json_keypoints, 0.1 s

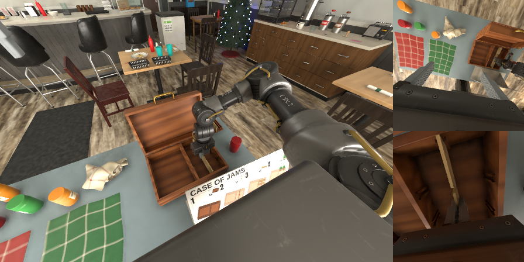R 440 -221 54, 0 0 -100, 1 -100 0, 4. L 488 200 596, 0 0 -100, 0 -100 0, 110. Base. Head -26 49. Camera 121 -34 672, 59 -29 -75, -43 -90 0
{"right": {"points": [440.0, -221.2, 173.5, 439.7, -208.9, 53.5, 440.0, -233.1, 53.5]}, "left": {"points": [488.3, 199.6, 715.7, 488.2, 134.6, 595.7, 488.2, 264.6, 595.7]}, "base": [0.0, 0.0, 0.000], "head": [-0.449, 0.849]}

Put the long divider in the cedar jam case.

{"right": {"points": [440.1, -221.4, 167.2, 440.0, -211.1, 47.3, 440.1, -231.1, 47.2]}, "left": {"points": [488.2, 199.9, 715.6, 488.2, 134.9, 595.6, 488.2, 264.9, 595.6]}}
